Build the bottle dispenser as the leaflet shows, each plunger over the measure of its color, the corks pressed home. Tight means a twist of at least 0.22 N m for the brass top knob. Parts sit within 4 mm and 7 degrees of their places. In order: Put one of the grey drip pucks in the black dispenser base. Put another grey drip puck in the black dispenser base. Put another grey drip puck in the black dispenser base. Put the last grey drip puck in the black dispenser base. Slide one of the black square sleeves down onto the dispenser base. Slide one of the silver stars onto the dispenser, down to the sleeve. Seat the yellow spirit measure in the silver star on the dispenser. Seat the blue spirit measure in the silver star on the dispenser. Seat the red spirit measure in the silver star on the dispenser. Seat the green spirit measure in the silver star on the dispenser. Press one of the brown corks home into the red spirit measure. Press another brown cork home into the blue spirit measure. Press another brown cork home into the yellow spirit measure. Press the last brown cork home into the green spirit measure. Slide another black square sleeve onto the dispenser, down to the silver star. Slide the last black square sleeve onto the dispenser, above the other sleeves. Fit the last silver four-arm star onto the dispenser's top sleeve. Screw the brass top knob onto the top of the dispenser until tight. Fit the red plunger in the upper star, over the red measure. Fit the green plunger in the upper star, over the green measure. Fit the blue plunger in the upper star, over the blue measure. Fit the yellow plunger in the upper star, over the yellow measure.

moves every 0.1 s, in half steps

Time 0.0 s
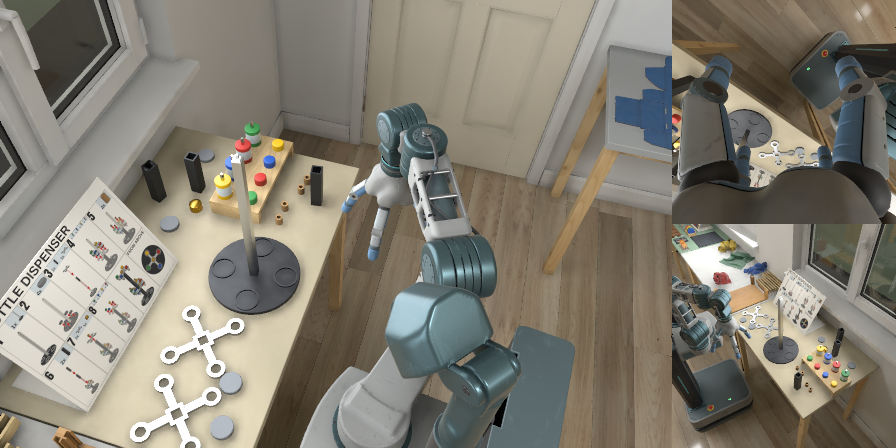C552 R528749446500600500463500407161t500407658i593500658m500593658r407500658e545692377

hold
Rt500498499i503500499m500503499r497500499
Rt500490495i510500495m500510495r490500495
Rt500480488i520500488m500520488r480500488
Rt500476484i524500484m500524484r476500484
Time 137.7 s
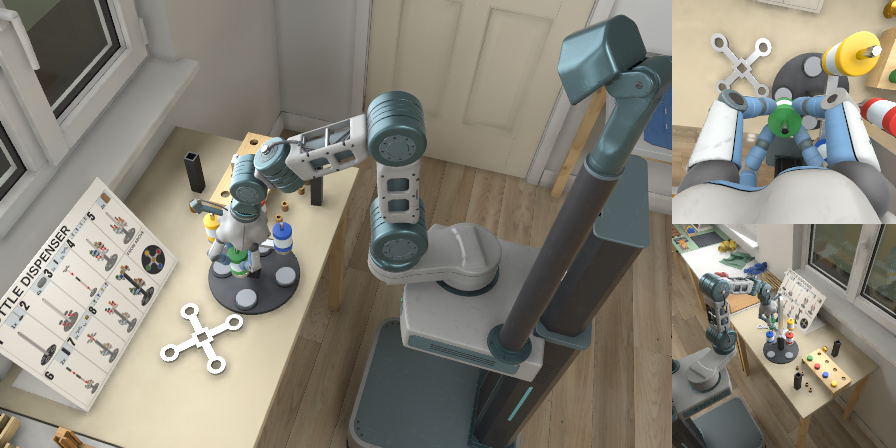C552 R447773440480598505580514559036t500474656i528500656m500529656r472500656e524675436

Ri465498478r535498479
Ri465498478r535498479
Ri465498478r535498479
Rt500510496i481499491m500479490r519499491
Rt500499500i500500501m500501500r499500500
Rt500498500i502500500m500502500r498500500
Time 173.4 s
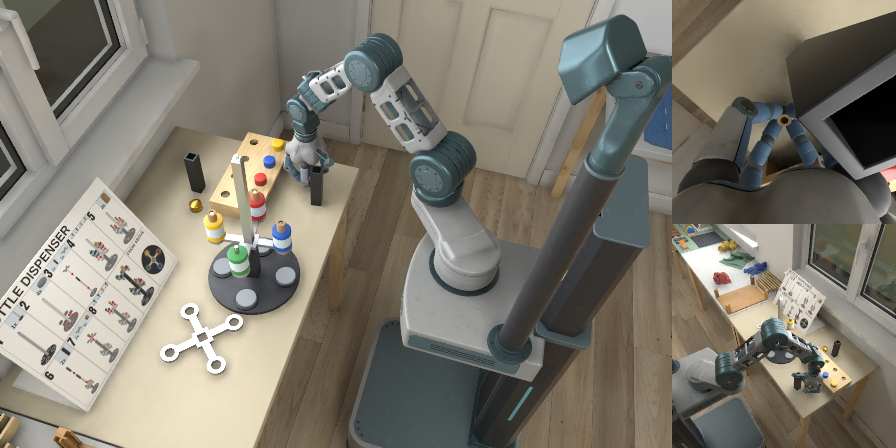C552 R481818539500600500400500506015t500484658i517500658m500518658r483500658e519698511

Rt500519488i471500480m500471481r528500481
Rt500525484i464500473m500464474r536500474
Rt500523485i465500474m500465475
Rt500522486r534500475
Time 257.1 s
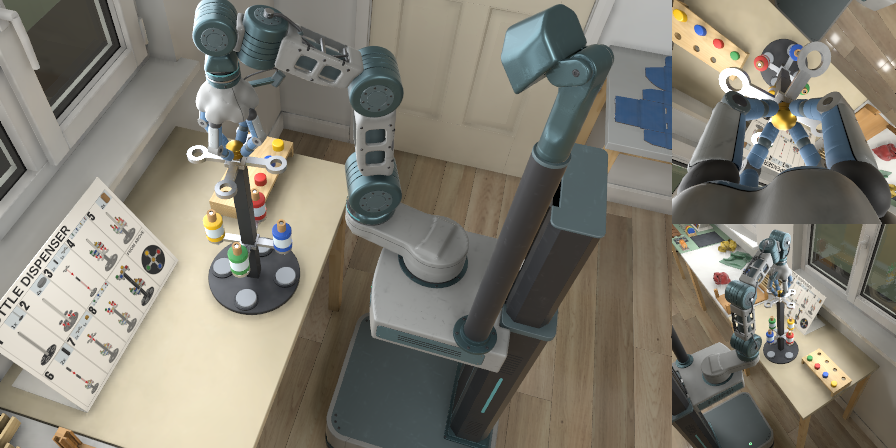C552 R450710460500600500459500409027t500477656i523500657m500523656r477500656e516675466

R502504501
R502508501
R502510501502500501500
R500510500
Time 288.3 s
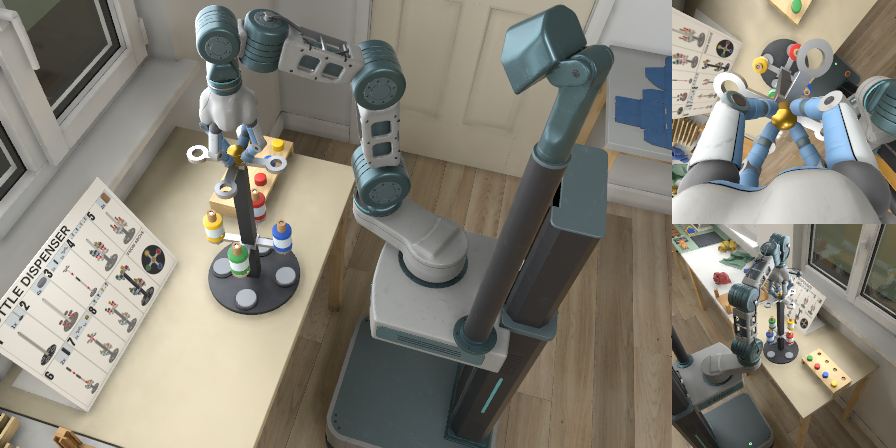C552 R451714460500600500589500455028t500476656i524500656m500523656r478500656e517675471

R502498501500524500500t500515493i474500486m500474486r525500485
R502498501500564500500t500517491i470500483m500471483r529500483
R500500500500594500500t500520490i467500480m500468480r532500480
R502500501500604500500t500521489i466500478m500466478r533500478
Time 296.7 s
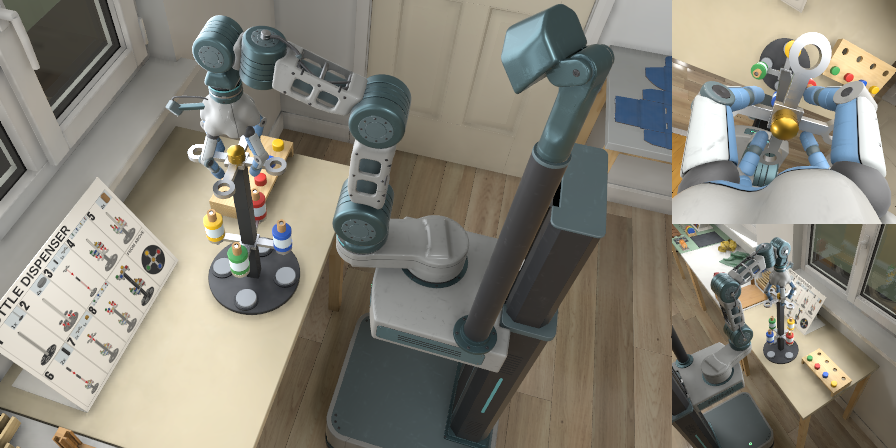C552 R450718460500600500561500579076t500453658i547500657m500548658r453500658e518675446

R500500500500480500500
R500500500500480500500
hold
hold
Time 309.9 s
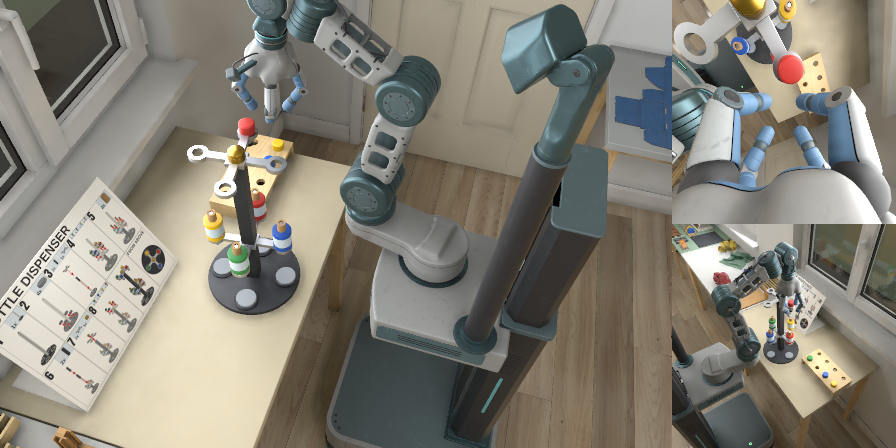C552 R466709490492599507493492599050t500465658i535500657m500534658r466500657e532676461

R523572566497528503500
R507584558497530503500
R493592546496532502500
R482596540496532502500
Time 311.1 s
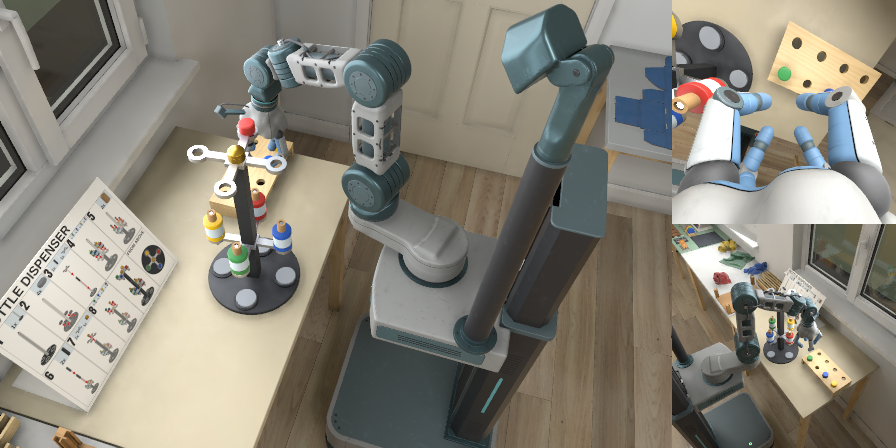C552 R456767511490599502560504580050t500465658i535500657m500535658r466500657e516675472

R459598500495528503500
R462598499496526505500
R468592497499520504500
R477580496500512503500
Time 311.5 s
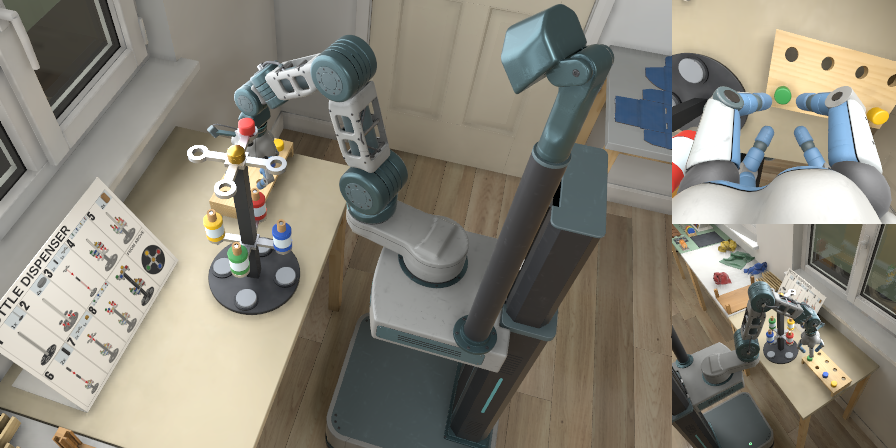C552 R448787512489599501575508566050t500465658i535500657m500535658r466500657e501679480

R485562496
R491544498499502502500
R494522498
R498506499
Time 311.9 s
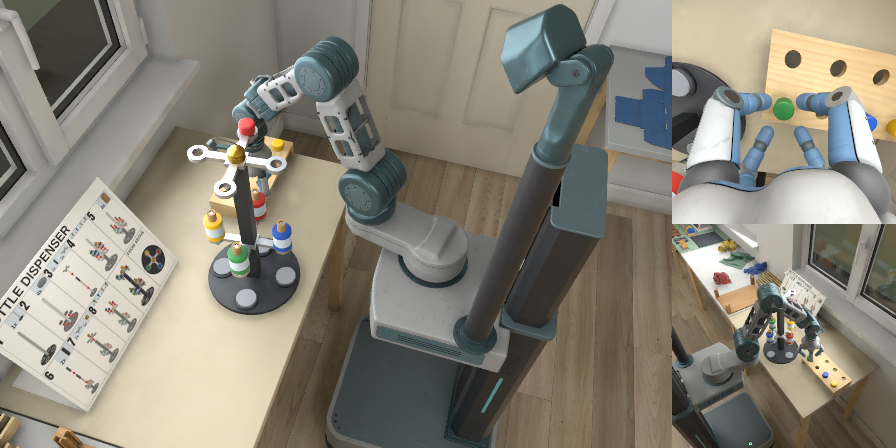C552 R445799512488599501577508563050t500465658i535500657m500535658r466500657e494683484

hold
hold
hold
R498514499
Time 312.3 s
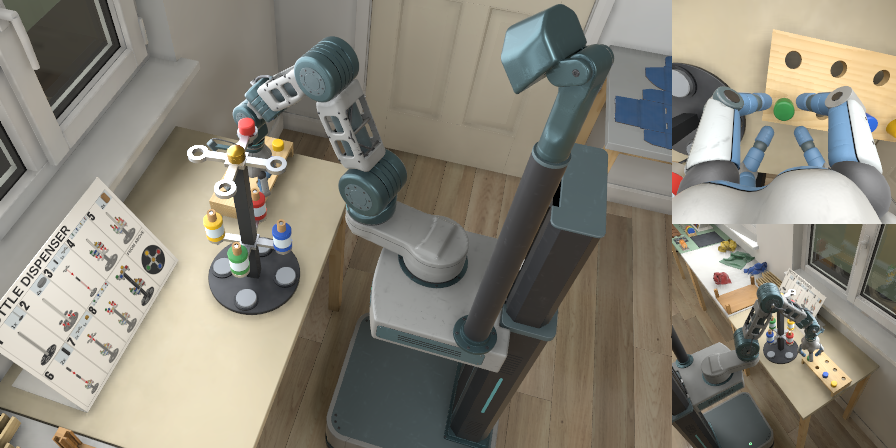C552 R445799512488599501577509563050t500465658i535500657m500535658r466500657e495683484

R498530499502500501500t500507500i495500500m500494500r506500500
R498536499t500513500i489500500m500488500r512500500
R500532500i489500500m500488500r512500500
R500518500t500506499i490500500m500494500r505500500
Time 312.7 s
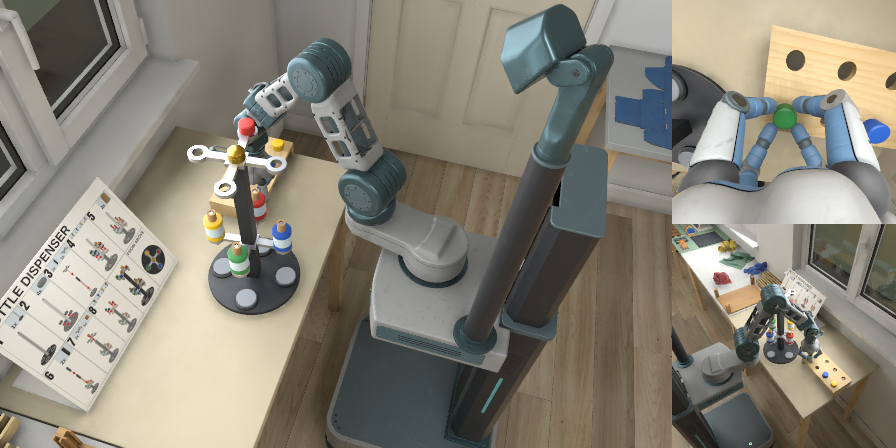C552 R445806512488599501577509563032t500476658i527500657m500526658r475500658e491685486

R500506500i495500500r504500500
Rt500506498i495500498m500493497r507500497
Rt500512495i486500493m500483492r517500492
Rt500518492i477500488m500474487r524500487
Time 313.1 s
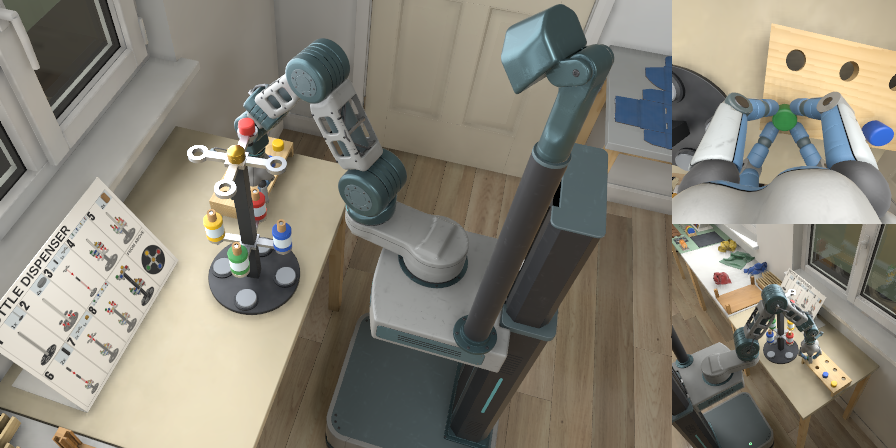C552 R445807512488599502577509563028t500478657i524500657m500524657r477500657e490685486

Rt500513494i483500491m500480490r518500491
Rt500512495i484500492m500481491r517500492
hold
hold
R500482500
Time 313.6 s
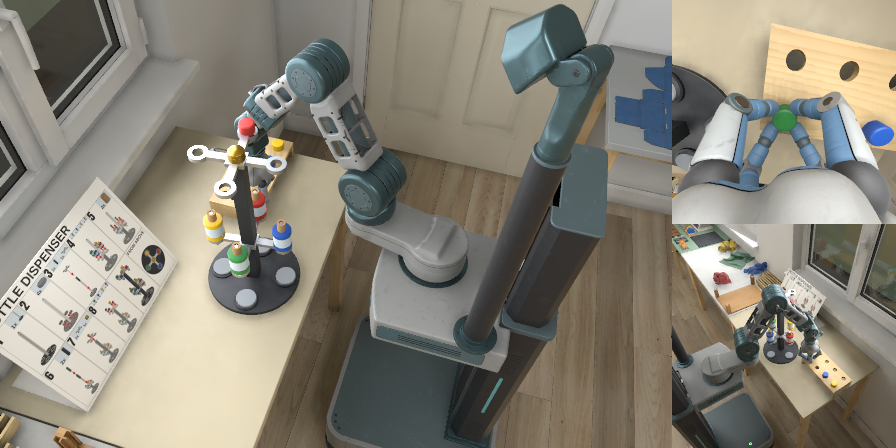C552 R445807512488599502577509563027t500478657i524500657m500524657r477500657e490685486

R500462500
R500448500
R498440499
R486428491t500514493i481500490m500478489r520500490
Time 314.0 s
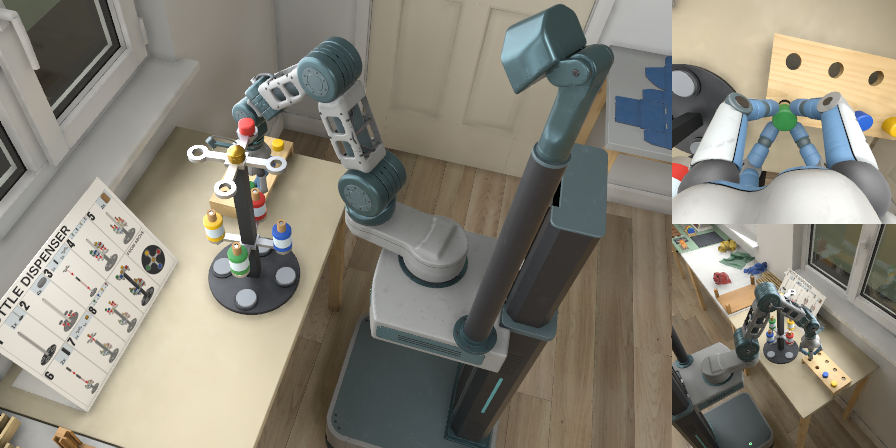C552 R444795511487599502577509563027t500478657i524500657m500524657r477500657e496682482

R473418483t500515493i479500489m500476488r522500489
R455414470t500516492i478500488m500475487r523500488
R441416462i477500488m500474486r524500487
R433420455500502497500t500516492
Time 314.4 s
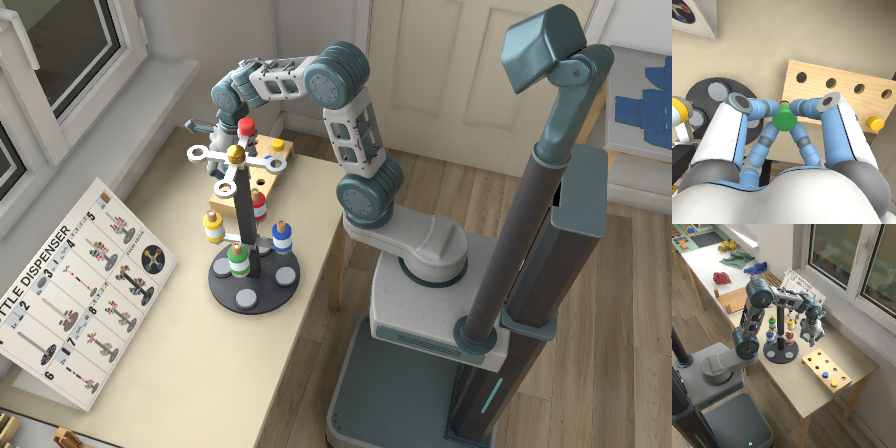C552 R434777505487599502577509563027t500478657i523500657m500524657r477500657e499679474

R429424451i477500487r525500487
R428426449t500517492i476500487m500473485r525500486
R430428447
R434428445
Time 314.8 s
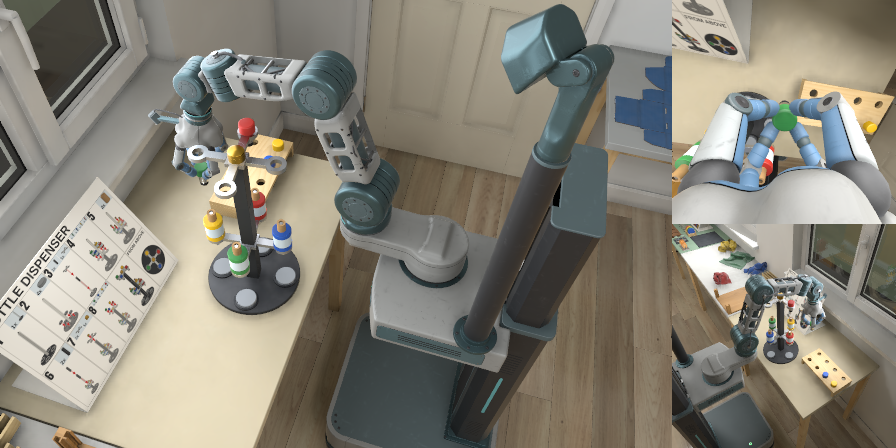C552 R421763495489599502578508562027t500478657i523500657m500524657r477500657e494680468

R435428444500502500500
R438428441
R443424437498502499500
R453420435
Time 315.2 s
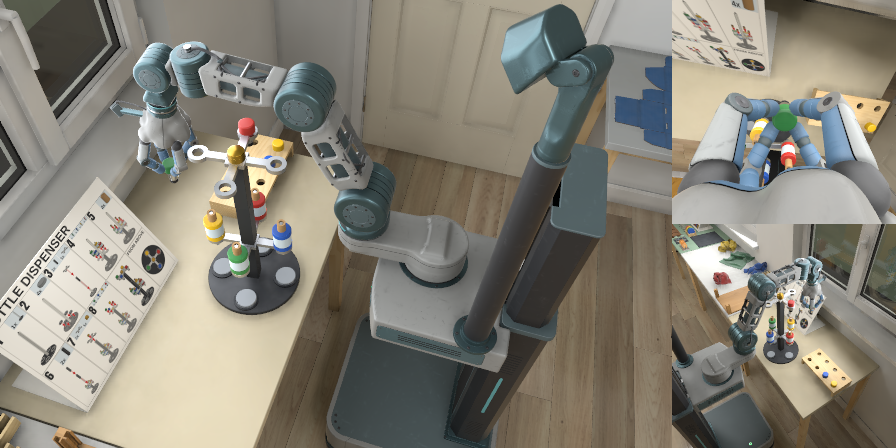C552 R407745481489599501579508561027t500478657i523500657m500524657r477500657e485683464

R461420437e463520495
R479424441e472520505
R493430445500502500500e478516495
R507432444
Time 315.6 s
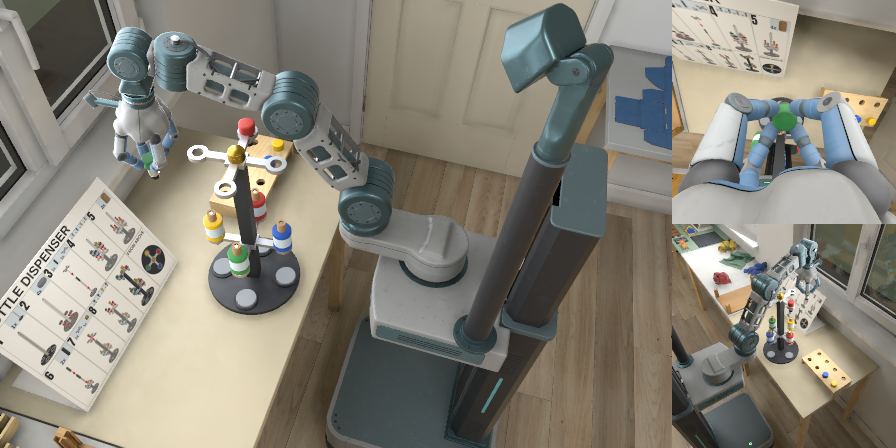C552 R403728469489599502580507560027t500478657i523500657m500524657r477500657e479687462

R522426435
R541424435498500499500
R560428440498502499500
R574438445
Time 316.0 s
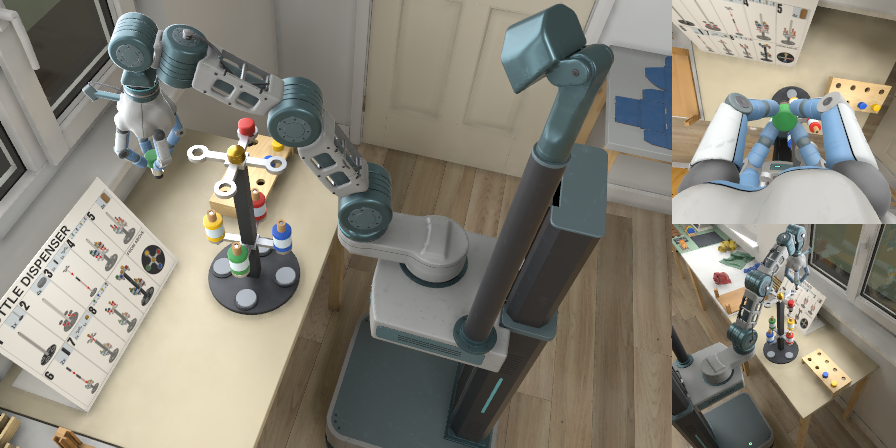C552 R413713455489599501580508560027t500478657i523500657m500524657r477500657e481684455

R585446448
R592452454
R598460459500502497500
R597470464
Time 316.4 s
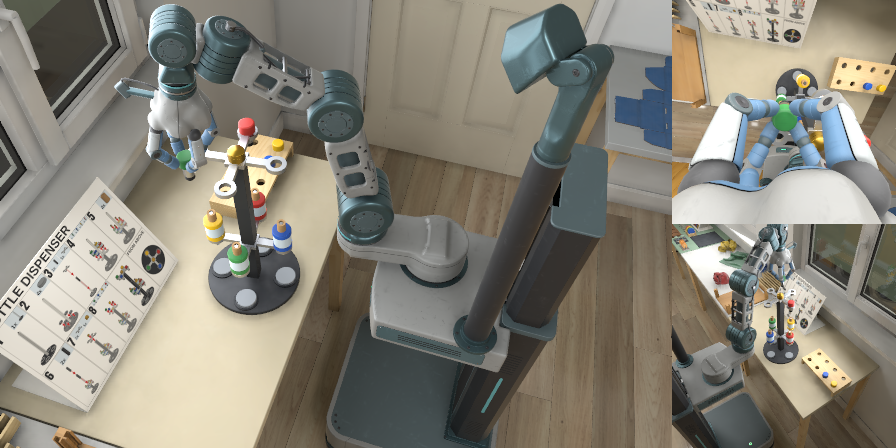C552 R433703445490599502580507559027t500478657i523500657m500524657r477500657e498677451

R590480470
R573490477
R551500485
R530504491
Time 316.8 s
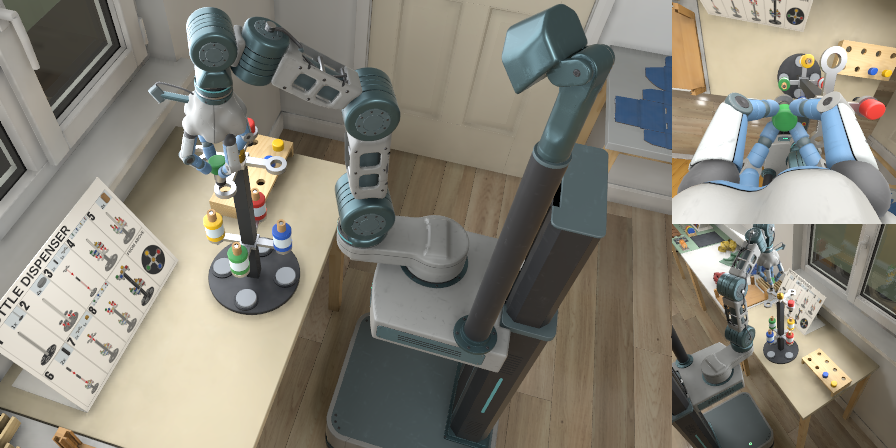C552 R446702441490599502581507559027t500478657i523500657m500524657r477500657e513675450

hold
Rt500514493i479501488m499475487r523501488
R500500500t500511495i484501491m499480490r518501491
Ri483501491m499480490r518501491
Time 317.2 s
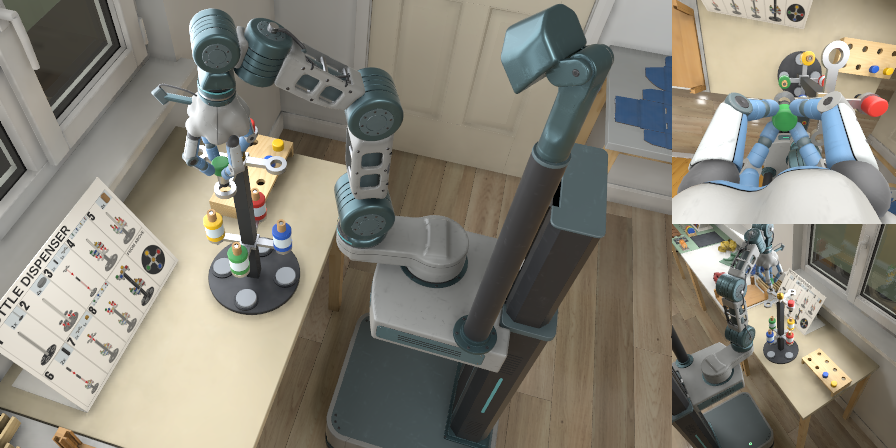C552 R447702440490600501581507559027t500478657i523500657m500524657r477500657e514675450

R500500500t500512495i482501491m499479490r519501491
R500508500i481501491m499478489r520501490
R501518498i481501491m499478489r520501490
R501526498i481501491m499478489r520501490
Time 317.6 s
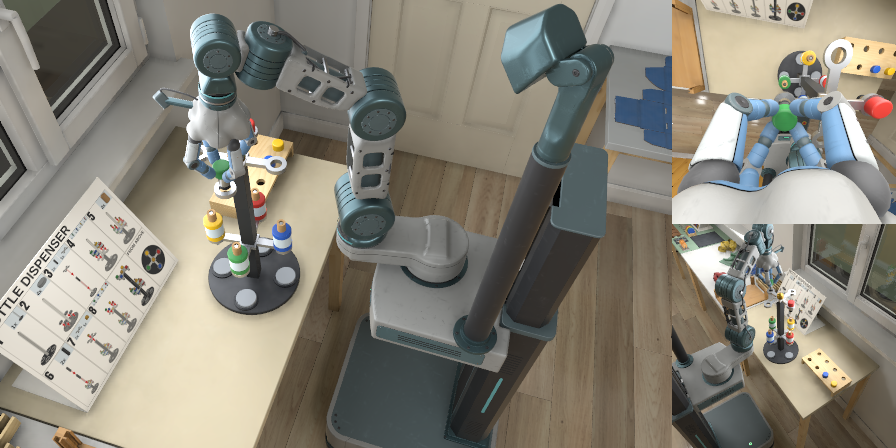C552 R447705440491600501581507559027t500478657i524500656m500524657r477500657e515675450

R500528500t500513494i480501490m499477488r521501489
R500530500i480501490m499477488r521501489
R500530500t500515493i478501489m499475487r523501488
R500530500t500517492i475501487m499472485r526501486
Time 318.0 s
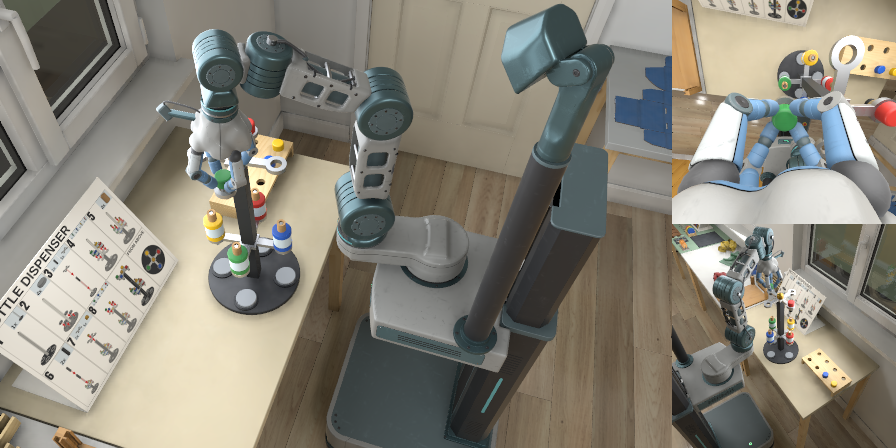C552 R447711440491600501581507559027t500478657i524500656m500524657r477500657e518675451

R500526500i474501486m499471484r527501485e516502490
R503514500i475501486m499471484r527501485
R501504498i475501486m499472484r526501485
Ri475501486m499472484r526501485
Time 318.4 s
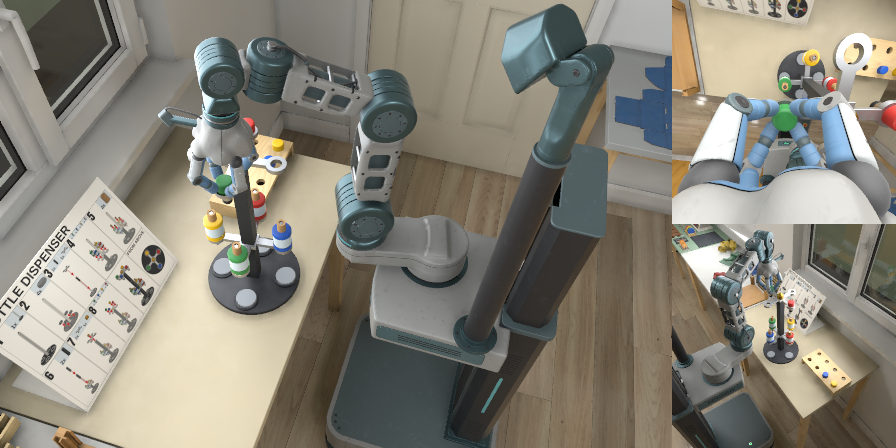C552 R447714440490600501581507559027t500478657i523500656m500524657r478500657e520675449

Rt500515493i478502488m499474486r524502487
Rt500513494i480502490m498477488r521502489
Rt500507497i489501495m499487494r511501495
Rt500501500i499500500m500499500r501500500
Rt500498500i502500500m500502500r498500500
Rt500496500i504500500m500504500r496500500
Rt500490500i509500500m500508500r491500500
Rt500489500i510500500m500509500r491500500
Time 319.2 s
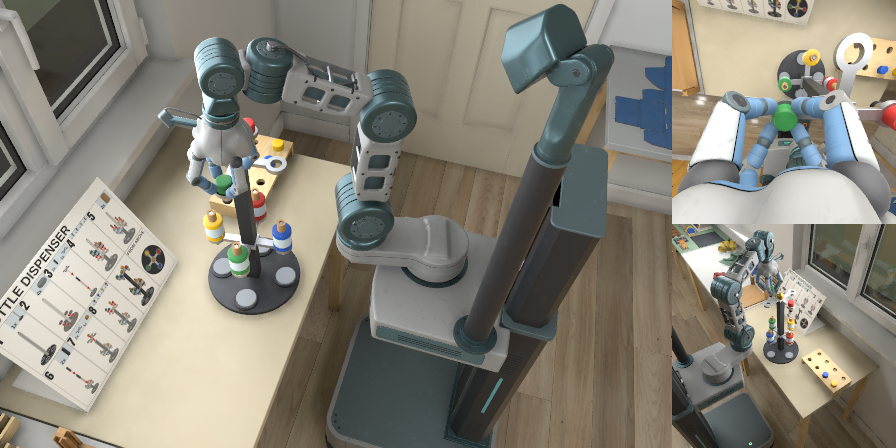C552 R447714440491600501581507559036t500473657i528500657m500528658r473500657e520675449

Rt500493500i505500500m500505500r494500500
Rt500498500
Rt500501500
hold
hold
Ri500500501
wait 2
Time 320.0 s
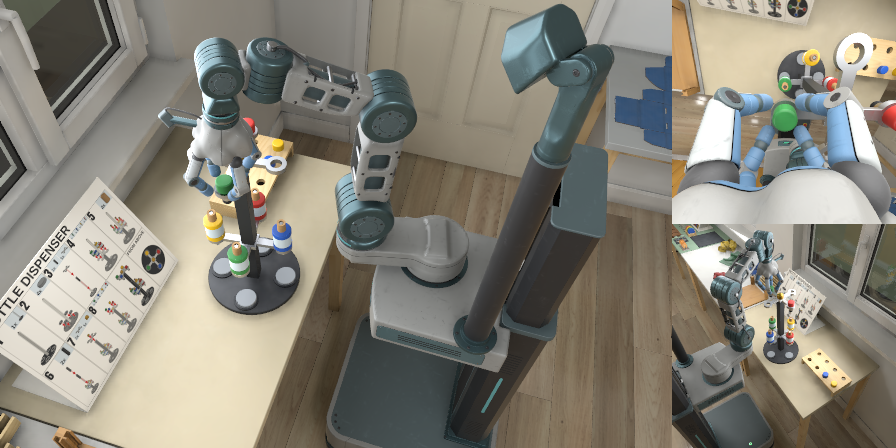C552 R447714440490600501581507559048t500467657i533500658m500533658r467500657e520675449

R500484500
R503466503
R514460514
R527464530
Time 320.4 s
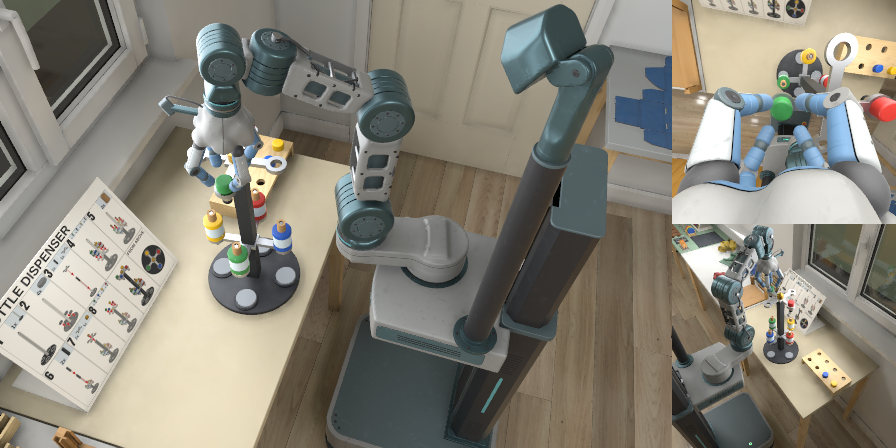C552 R449709441490600501581507559048t500467657i533500658m500533658r467500657e519675450

R548472552
R565484569500502500500
R573496578502504501500
R574504580502508501500e569514526
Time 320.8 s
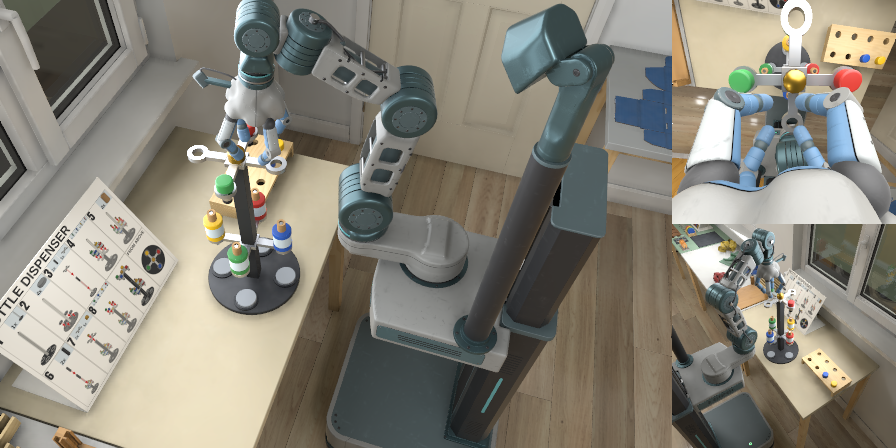C552 R463705457489599502582508557048t500467657i533500658m500533658r467500657e530676454

R573514578500512500500e567516522
R571522577500514500500e567520514
R568534575501516498500e564522504
R561548571503518500500e559522497
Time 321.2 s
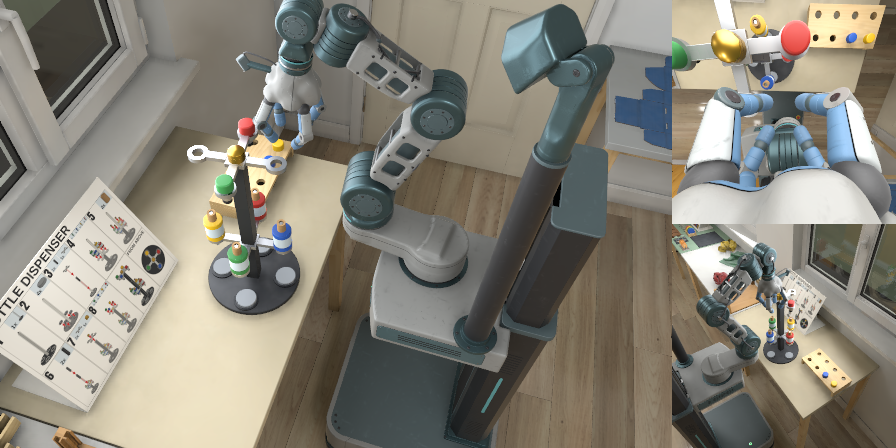C552 R478711473489599503587508548048t500467657i533500658m500533658r467500657e545681458

R546566567503518500500
R531578560502516501500
R512588554500516500500
R496592551502514501500
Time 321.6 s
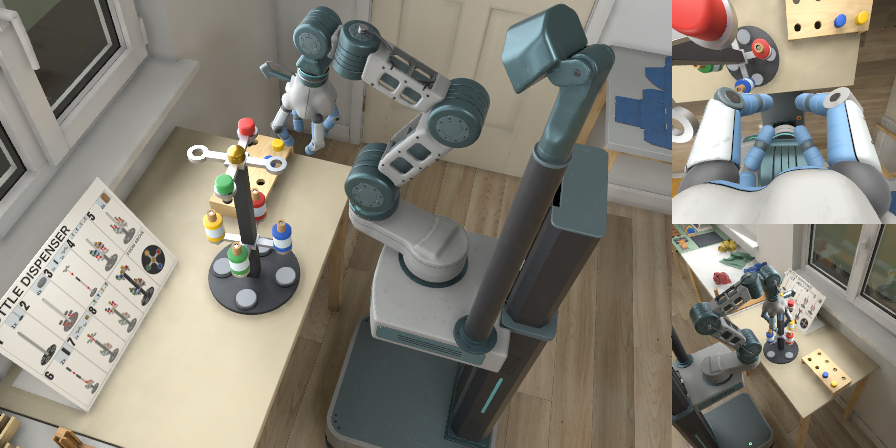C552 R483726484489599504592509539048t500467657i533500658m500533658r467500657e554685457

R485592553502512501500
R478590555502508501500e476486501
R474588559
R469584560
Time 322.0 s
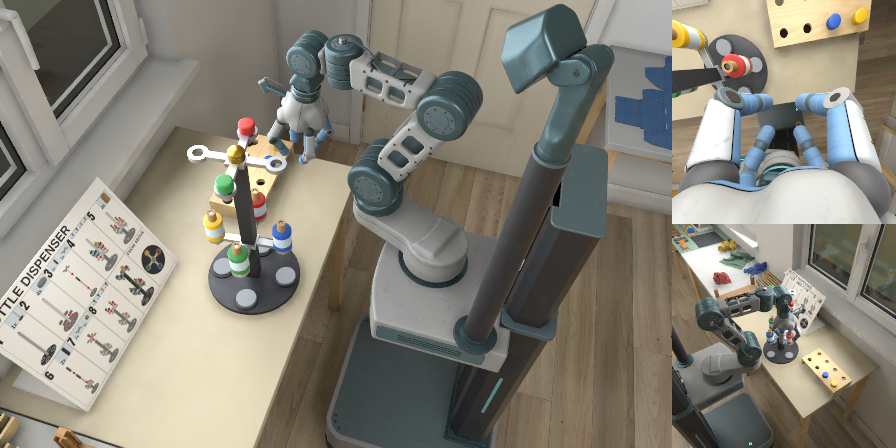C552 R479748497489599505594508533048t500467657i533500658m500533658r467500657e550682458

R466582563
R466580566
R465578567
R464576569
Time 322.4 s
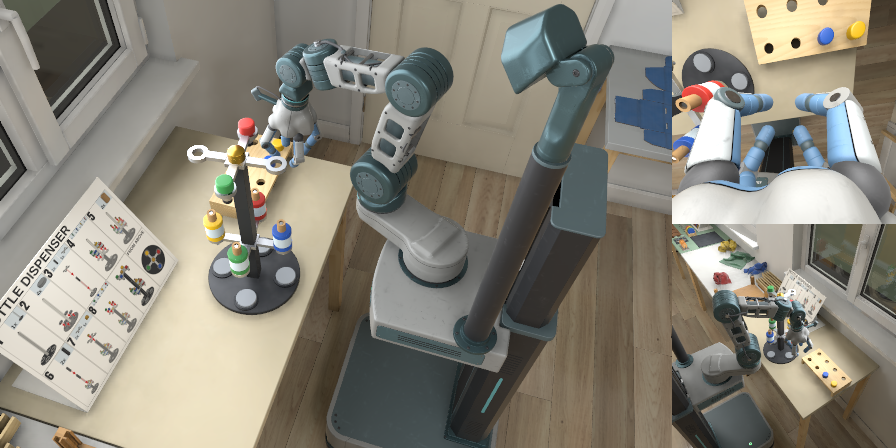C552 R472765511490599505594508533048t500467657i533500658m500533658r467500657e536676467

R463574570
R463574570
R463574570
R461574572
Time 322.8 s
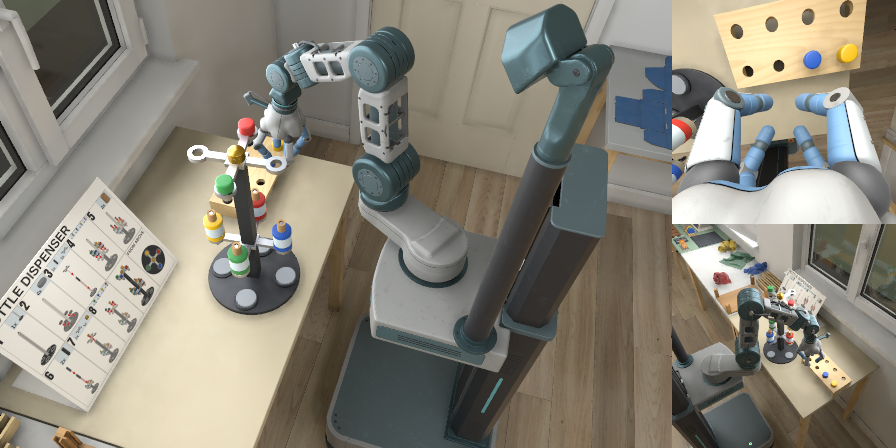C552 R466778524490599505594508533048t500467657i533500658m500533658r467500657e520676482

R460572573
R461570572
R463564563
R469554553
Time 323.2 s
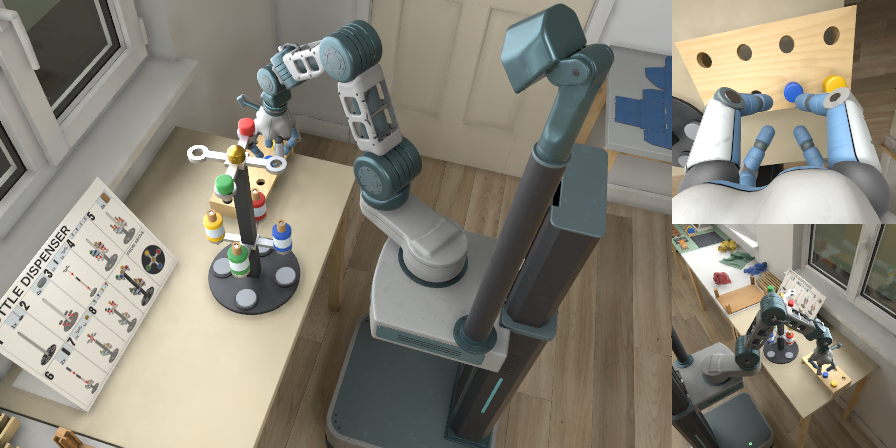C552 R458795540489599505594508533048t500467657i533500658m500533658r467500657e506683498

R477540538
R484528526
R491514514
R496504505
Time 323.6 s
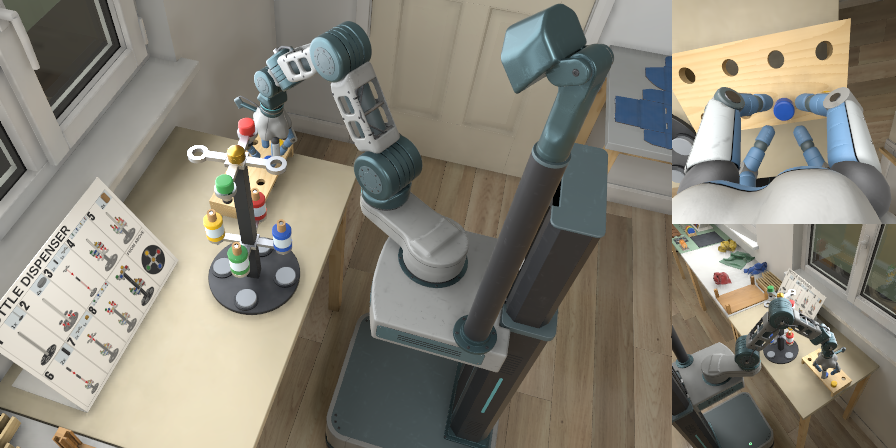C552 R455800545489599505594509533048t500467657i533500658m500533658r467500657e501687504

hold
hold
hold
R498514499
R498528499t500506500i493500500m500494500r506500500
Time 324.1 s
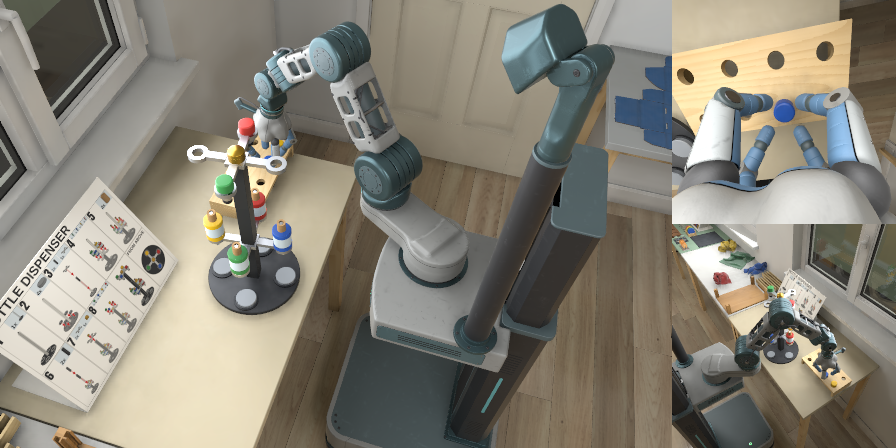C552 R455801545489599505594509533047t500467657i533500658m500533658r467500657e501688504

R498536499t500503500i495500499m500496499r504500499
R498532499t500511496i483500493m500483494r516500494
R500518500t500505500i494500500m500495500r505500500
R500506500i497500501r502500501
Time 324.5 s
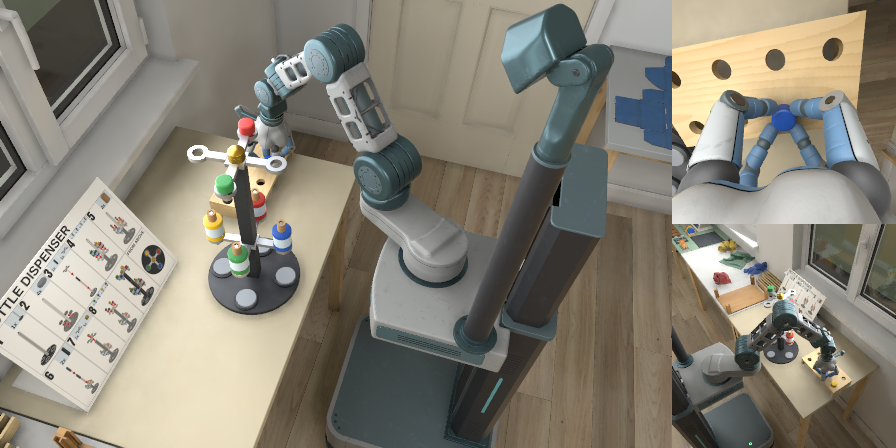C552 R455807545489599505594509533031t500475656i524500656m500525656r475500656e498690507

Rt500499500i499500500m500498500r501500500
Rt500510495i482500491m500482491r518500491
Rt500519488i469500480m500469480r531500480
Rt500521488i466500478m500466478r534500478
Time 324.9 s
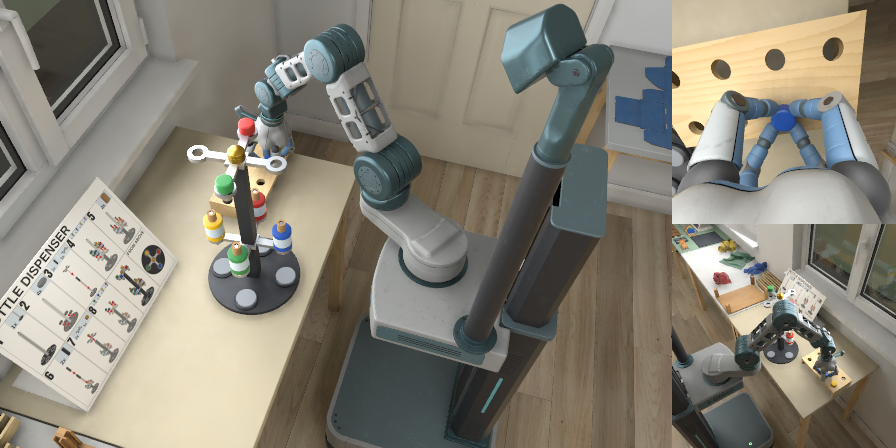C552 R455807545489599505594509533027t500477655i522500655m500523655r477500655e498690507

hold
Ri468500479
hold
R500490500t500519490
R500472500
